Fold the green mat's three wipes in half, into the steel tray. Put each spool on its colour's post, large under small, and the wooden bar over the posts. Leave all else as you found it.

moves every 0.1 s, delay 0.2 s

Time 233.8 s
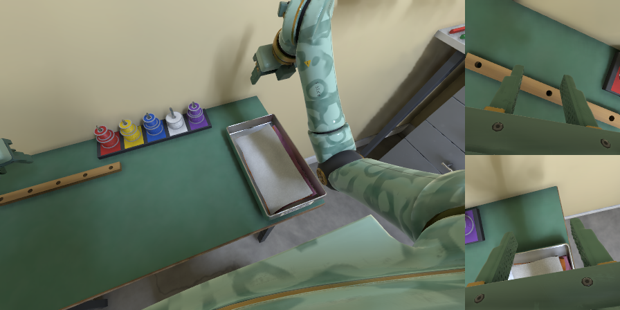C557 R517595371483586547594500535065e553600302 L366610310474587543585500552045e371577216 E480557

L468502483500494500500
L469502483500494500500
L468502483500494500500
L469503483500494501500
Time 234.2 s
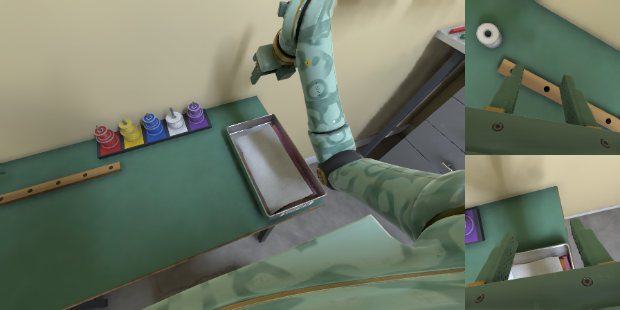C557 R517595371483586547594500535065e553600302 L352611303470587540580499560045e368573209 E480557

L471503484499494501500
L475504488500495500500
L481507493500497500500
L486512498500498500500
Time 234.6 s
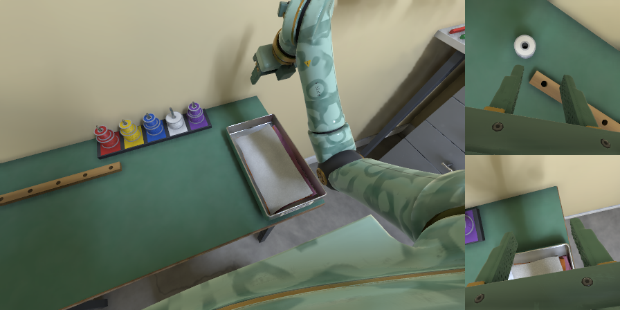C557 R517595371483586547594500535065e553600303 L338612295466587537574500568045e367568203 E480557

L490514503
L492514505
L495512505
L496510504
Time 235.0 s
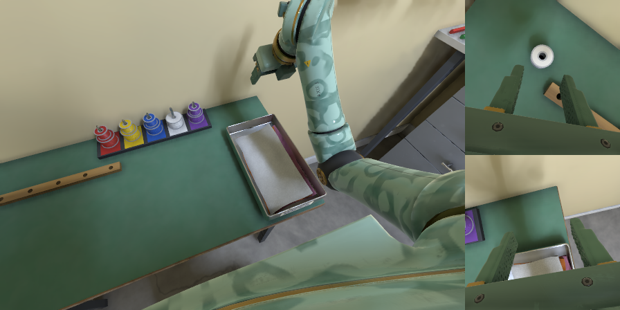C558 R517595371483587547594500535065e553600302 L332617295466587536572500569045e368571205 E480557

L497508503
L498505502
L499502501
hold
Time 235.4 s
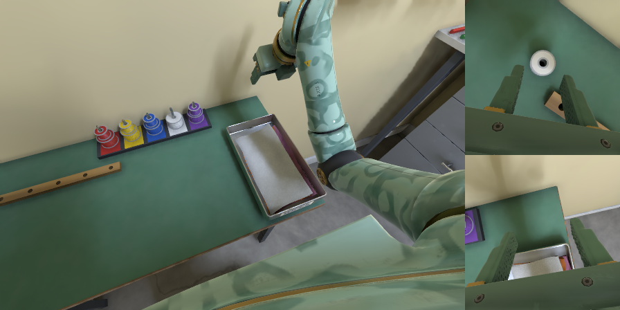C558 R517595371483587547594500535065e553600302 L330622297466587536572500569045e369574207 E480557

hold
L500502501
L498505502
L497508503
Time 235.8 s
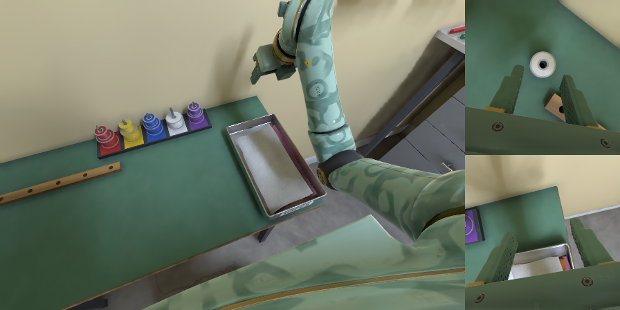C557 R517595371483586547594500535065e553600302 L330622297466587536572500569045e369574208 E480557

L496510504
L497511504500500501500
L496511504
L496510504
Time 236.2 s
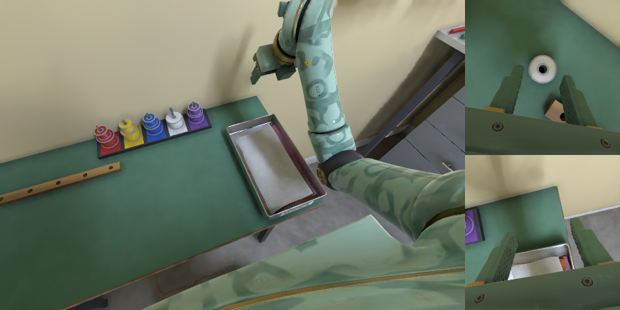C558 R517595371483587547594500535065e553600302 L329627299465587536572500569045e370576210 E480557

L496510504
L497508504
L498506503
L499503501
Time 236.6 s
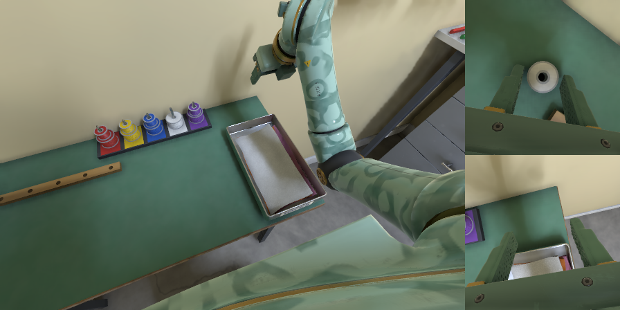C558 R517595371483587547594500535065e553600302 L327631301465586536572500569045e371578213 E480557

hold
hold
L500499499500500500460
L500499500500500500460
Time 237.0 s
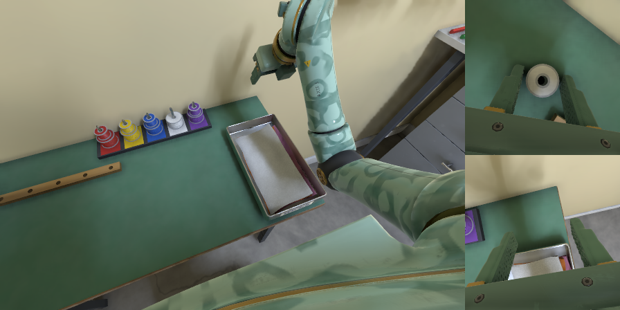C557 R517595371483586547594500535065e553600303 L326632301465586536572500569045e372579214 E480557

L500500500500500500490
L500500500500500500490
L500499499500500500490
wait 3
L501496500
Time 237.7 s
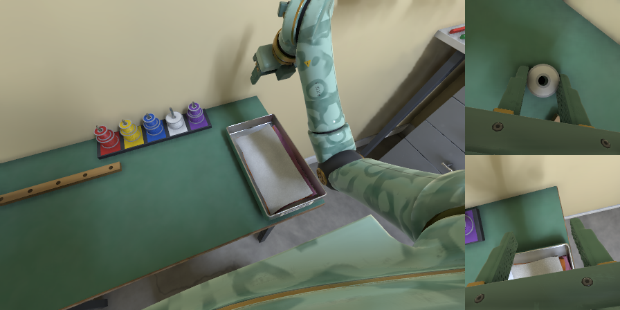C558 R517595371483587547594500535065e553600302 L326632301465587536572500569034e372579214 E480557

L502492500
L502487501
L502484501
L504482501
L505480501500501500500
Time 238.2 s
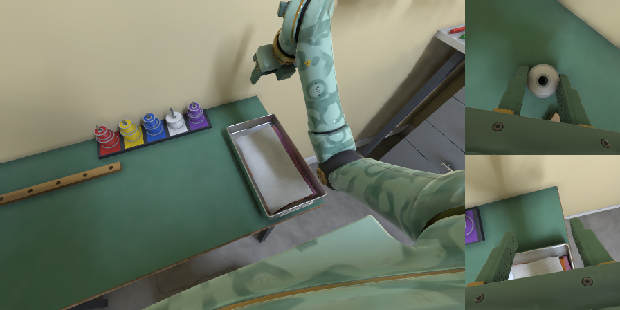C557 R517595371483587547594500535065e553600302 L327629301465586536572500569034e371578214 E480557

L507478503
L511477505500502500500
L517477508500503500500
L523478512500505499500
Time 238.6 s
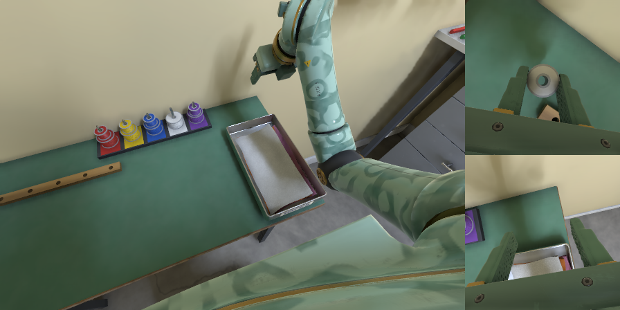C557 R517595371483586547594500535065e553600303 L329621302465586536573500569034e370576213 E480557

L527479514500505499500
L529480515500505500500
L529480515500505500500
L529481515500505500500
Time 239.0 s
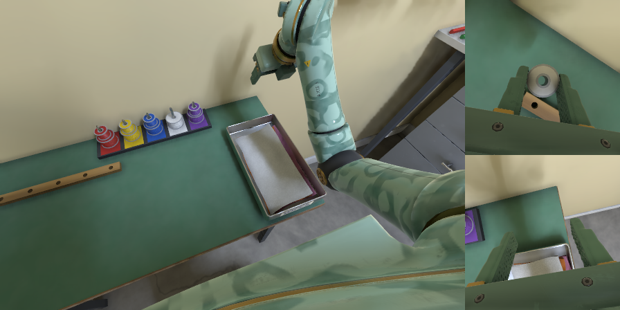C558 R517595371483587547594500535065e553600302 L339611307468587539577500564034e369574216 E480557

L530484515500506500500
L533488515500506500500
L534492515500506500500
L535496516500506499500
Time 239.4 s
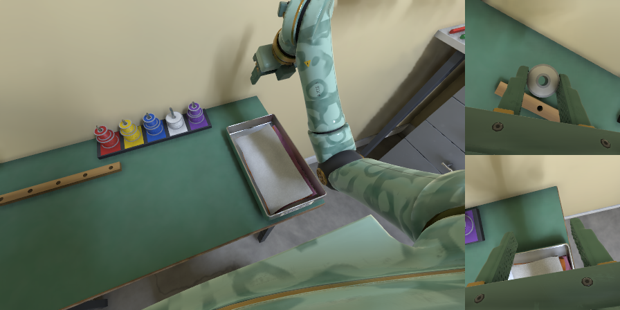C557 R517595371483587547594500535065e553600302 L350604313470586541581500559034e369574220 E480557

L535498516500506499500
L535499516500506500500
L536499516500506500500
L536498516500506500500
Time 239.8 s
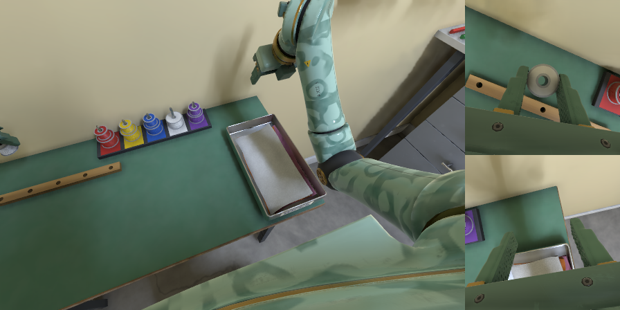C558 R517595371483587547594500535065e553600302 L366602321475587543586500550034e373577229 E480557

L536498516500506500500
L535498516501506500500
L535499515501506500500e515508520
L535499515500506500500
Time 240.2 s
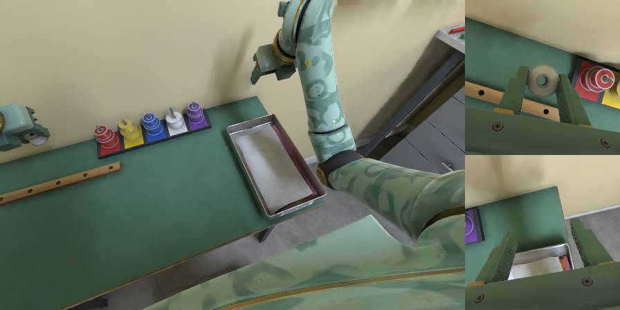C558 R517595371483587547594500535065e553600302 L379602327478587545590500544034e376578236 E480557

L535499515500506500500
L535499516500505500500
L536498516500506500500
L537498516500506500500
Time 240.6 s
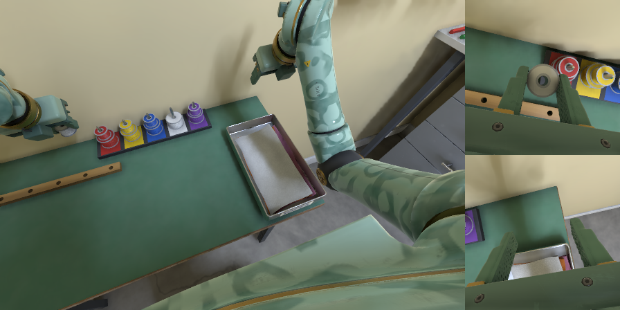C558 R517595371483587547594500535065e552600302 L396602334482587547594500535034e384581247 E480557

L536499515501506499500
L535498515501506499500
L535498515500506500500
L535498516500506500500
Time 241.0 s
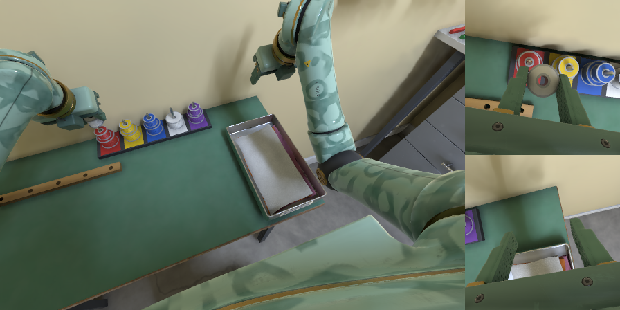C558 R517595371483587547594500535065e552600302 L409602340486587548596500528034e389582253 E480557

L535499516500506500500
L534499516501505500500
L533499518501505500500
L532500518500505500500
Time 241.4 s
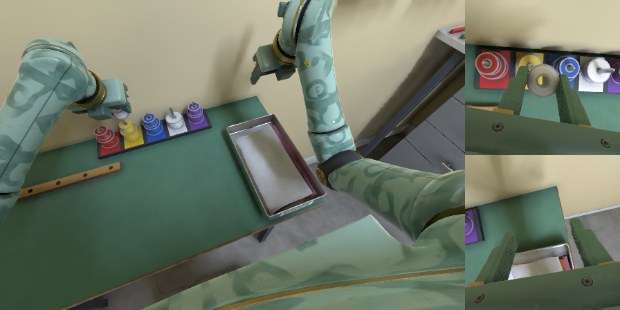C558 R517595371483587547594500535065e552600302 L425601348491587549598500519034e399581264 E480557

L528499517500504500500
L525499515501503500500
L522499514501503500500
L519500512501503500500
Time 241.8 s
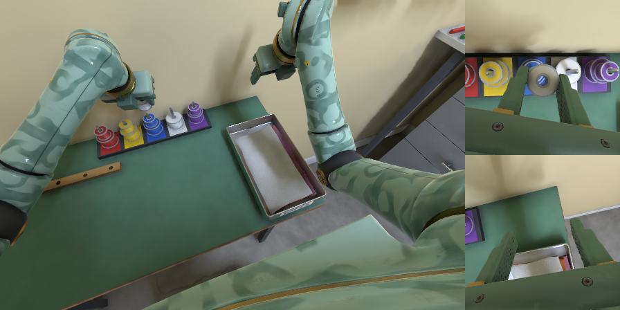C558 R517595371483587547594500535065e552600302 L438602356494587549599500513034e408579271 E480557

L516499510
L514499508500502500500
L511499506
L509500505
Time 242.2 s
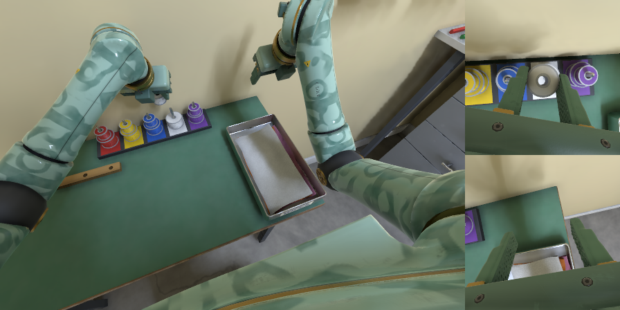C558 R517595371483587547594500535065e552600302 L445602361495586550600500510034e413577274 E480557

hold
L502499500501501500500
hold
hold
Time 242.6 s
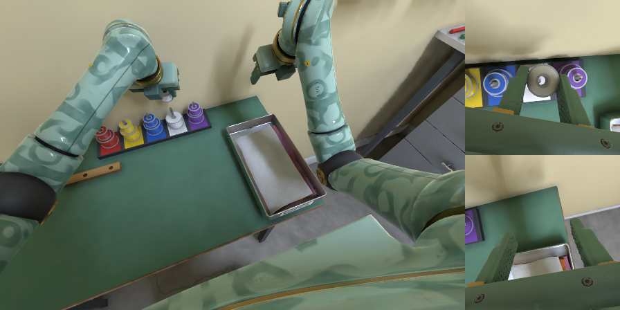C558 R517595371483587547594500535065e552600302 L448602363496587550600500508034e416576276 E480557

L500502500
L500506500499500500500
L500509499
L500510498
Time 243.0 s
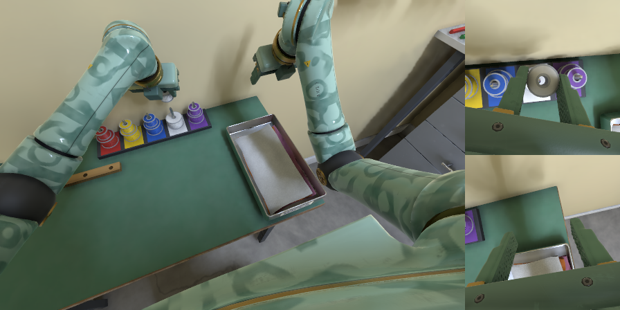C558 R517595371483587547594500535065e552600302 L448603363496586550600500507034e416577276 E480557

L500510498500500499500
L500510499
L500509500
L500507500
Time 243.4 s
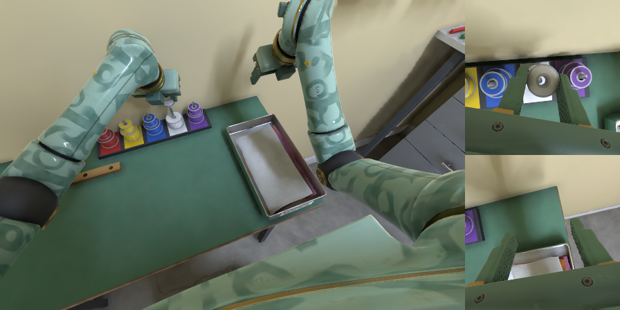C558 R517595371483587547594500535065e552600302 L448607363497587550600500507034e416578275 E480557

L501504499
hold
hold
hold
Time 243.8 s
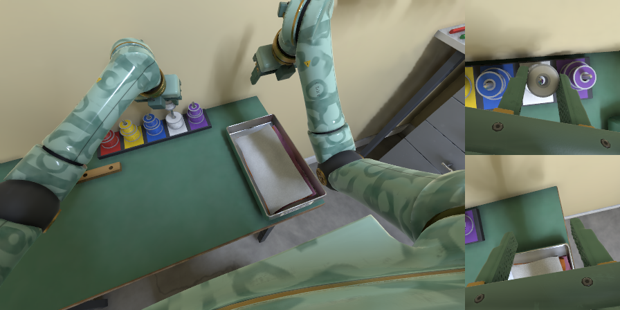C558 R517595371483587547594500535065e552600302 L448610363497587550600499507034e416579274 E480557

L500500500
L500502499500500501500
L500504499
L500505499
L500505500
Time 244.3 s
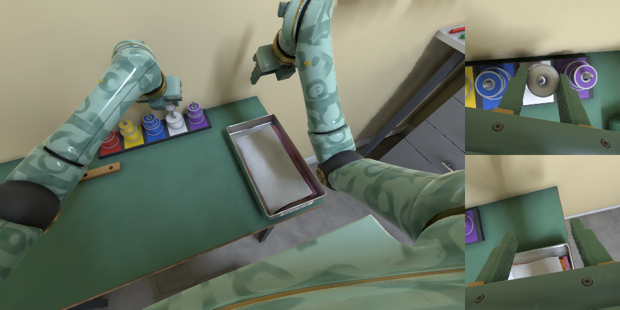C558 R517595371483587547594500535065e552600302 L448611363496587549600500507034e417580274 E480557

L500505499
L500505499
L500505500
L500506500
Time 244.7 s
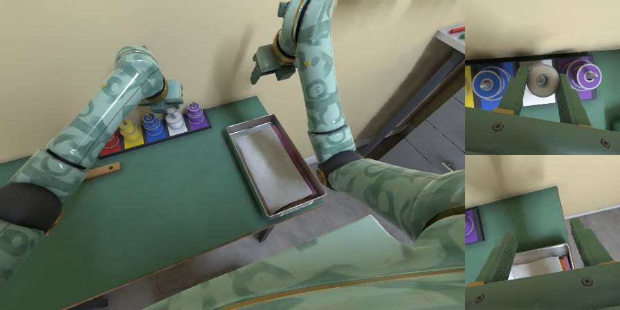C558 R517595371483587547594500535065e552600302 L448613363496587549600500507034e417581273 E480557

L500505499
L500505499
L500505499
L501505499
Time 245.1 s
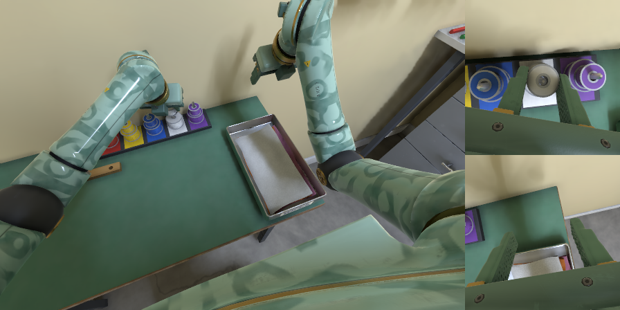C558 R517595371483587547594500535065e552600302 L448616363496587549600500507034e417581273 E480557

L500505500
L500505500
L500506499
L500505499
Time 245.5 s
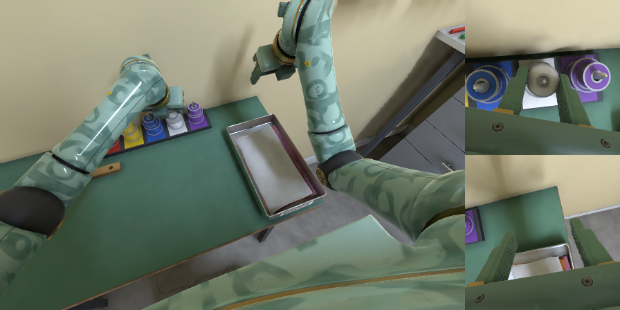C558 R517595371483587547594500535065e552600302 L448618363496587549600500507034e417582272 E480557

L500505500
L500504500
hold
hold
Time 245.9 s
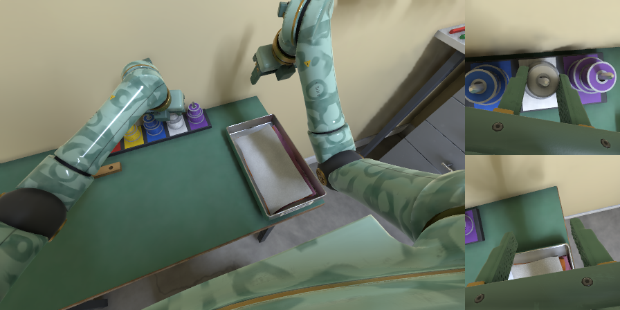C558 R517595371483587547594500535065e552600302 L448621363496587549600500507034e417583272 E480557

hold
hold
L500499499500500500511
hold
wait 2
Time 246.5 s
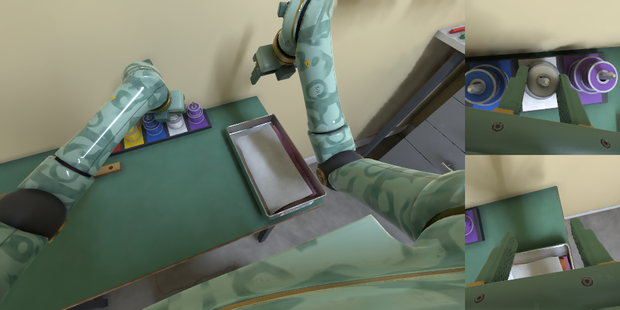C558 R517595371483587547594500535065e552600302 L448621363496587549600500507045e417583272 E480557

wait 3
L501497498
L501493496
L501489494
L500487492
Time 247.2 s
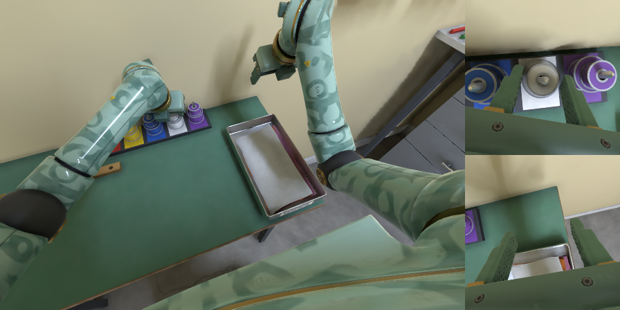C558 R517595371483587547594500535065e552600302 L448620362496587550600500507045e417583272 E480557

L500483490
L499480488
L497480486500501500500
L494482484499503501500
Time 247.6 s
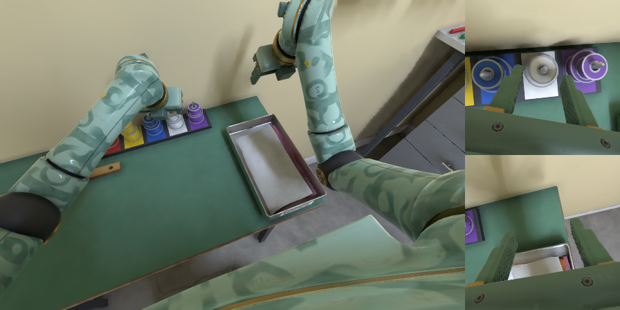C558 R517595371483587547594500535065e552600302 L448614359496587550600500507045e415583271 E480557

L487487482497508501500
L481492480494513501500
L476498479493516502500
L474500479493517502500
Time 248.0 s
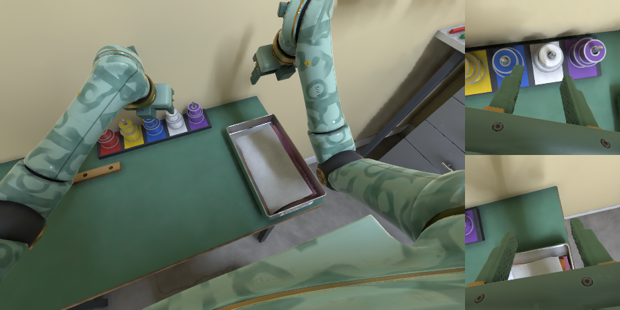C558 R517595371483586547594500535065e552600302 L443607351500588547600502497045e407583267 E480557

L473501478493517502500
L472501478493517501500
L471502478493516501500
L472501478493516502500
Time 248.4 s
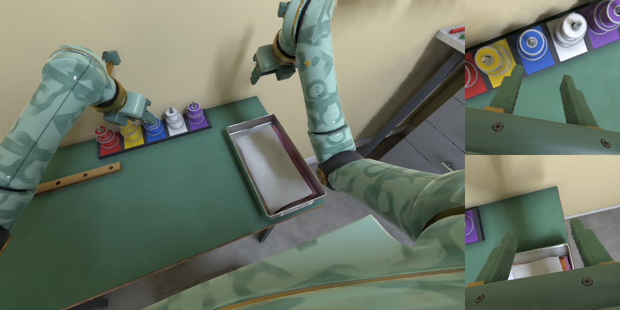C558 R517595371483586547594500535065e552600302 L433608342508593537596503472045e397582261 E480557

L472501479493517502500
L471501479493517502500
L471503480493516502500
L471504480494515503500
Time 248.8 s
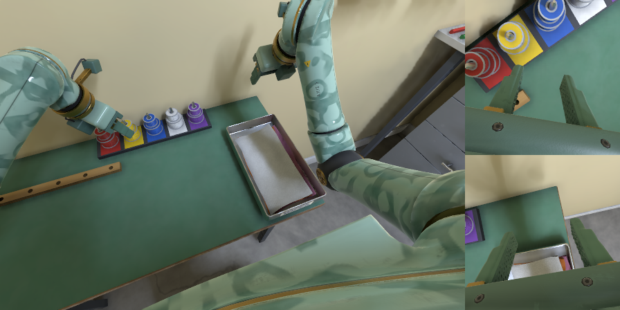C558 R517595371483586547594500535065e552600302 L422608334513595527588502453045e390580257 E480557

L470505481495514504500
L470507482496513504500
L470508483496513504500
L469508484496513505500
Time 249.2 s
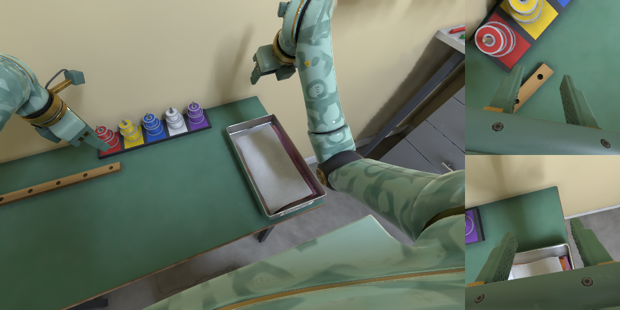C558 R517595371483586547594500535065e552600302 L408611325513598516574501433045e383577250 E480557

L469507484496514505500
L470507483497513505500e493501488
L470508483497513505500
L471508484497513505500
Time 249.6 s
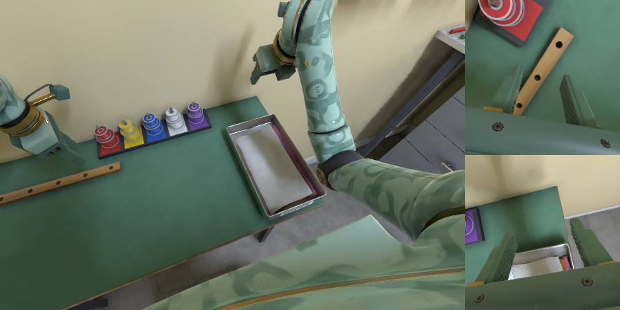C558 R517595371483587547594500535065e552600302 L397613319509599509561501421045e379576246 E480557

L473506486497512504500
L475506487497510504500
L479505489497508503500
L483504491498507503500
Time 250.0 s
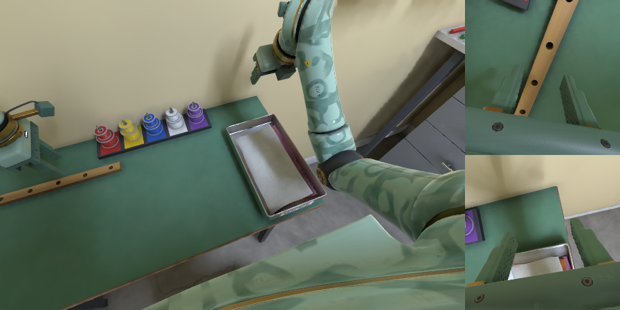C558 R517595371483586547594500535065e553600302 L384617312504600503544501410045e376576240 E480557

L487502493499506502500
L490502494499504502500
L495501496499502501500
hold
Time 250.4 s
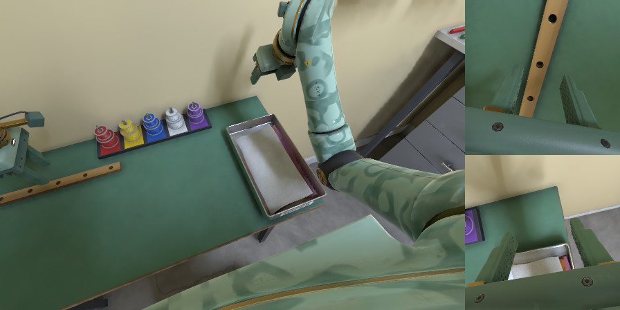C558 R517595371483586547594500535065e553600302 L378618309501600501537500407045e375576238 E480557

hold
L500502500
L499505500
L499508500
L499510500500501500500
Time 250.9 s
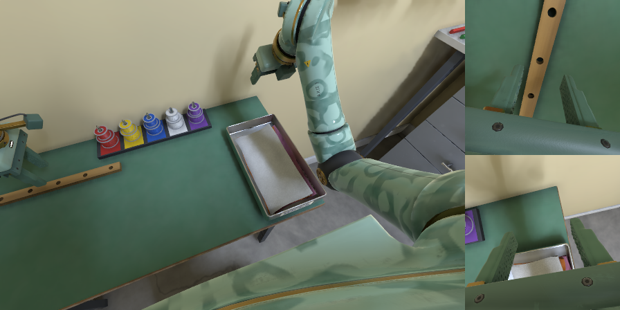C557 R517595371483586547594500535065e553600302 L377619309500600500536500407045e375576237 E480557

L499512501
L499512501
L500512500501500501500e506510499
L499512500
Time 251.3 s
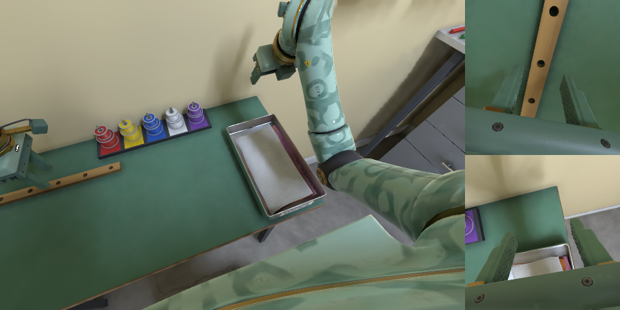C557 R517595371483587547594500535065e553600302 L376623309501600499535499406045e376578237 E480557

L499513500
L500513500
L500512500
L500511499
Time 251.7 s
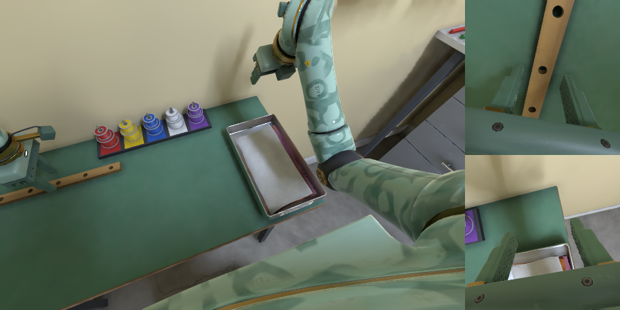C557 R517595371483586547594500535065e552600302 L376629309500600500535500406045e379581237 E480557

L500509499
L501506500
hold
hold
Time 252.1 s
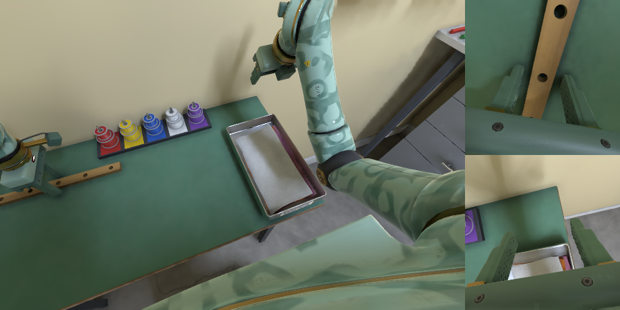C558 R517595371483587547594500535065e552600302 L376634309500600500535500406045e380584237 E480557

L500500499
L500500499500500500460
L500500500500500500460
L500499500500500500463
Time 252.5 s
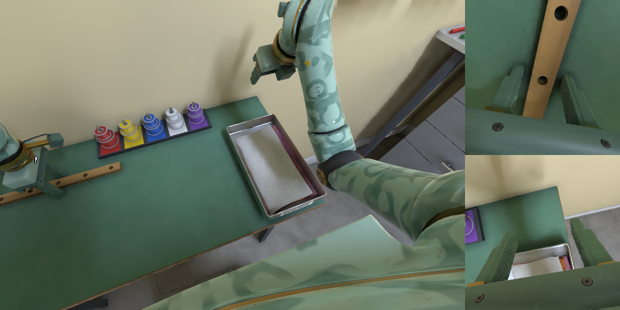C558 R517595371483586547594500535065e552600302 L376634309500600500535500406037e380584237 E480557

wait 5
L500497500
L501494500
L501490500
L501488500
